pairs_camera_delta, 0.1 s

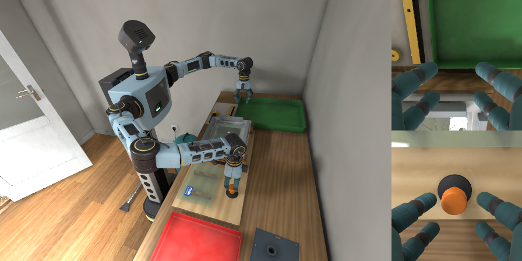R 161 226 781, 10 78 61, 33 -61 72, 40, tips 19 -28 131, 19 28 131, -19 29 131, -19 -28 131. L 296 -192 1136, 11 79 60, 93 13 -34, 38, tips 19 27 131, 19 -27 131, -19 -27 131, -19 27 131. Base. Camera 756, -11 -78 -61

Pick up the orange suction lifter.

R: position x=+0 y=+2 z=-1 rotation rx=-0.2 ry=+0.1 rz=-0.1 grip=-1 thumb thumb_x=+0 thumb_y=+0 thumb_z=+0 index index_x=+0 index_y=+0 index_z=+0 middle middle_x=+0 middle_y=+0 middle_z=+0 ring ring_x=+0 ring_y=-1 ring_z=+0 | L: position x=+1 y=-2 z=+3 rotation rx=+0.4 ry=-0.5 rz=-0.3 grip=-1 thumb thumb_x=+0 thumb_y=+0 thumb_z=+0 index index_x=+0 index_y=+0 index_z=+0 middle middle_x=+0 middle_y=+0 middle_z=+0 ring ring_x=+0 ring_y=+0 ring_z=+0 | base forward=+0 left=+0 turn_left=+0.0
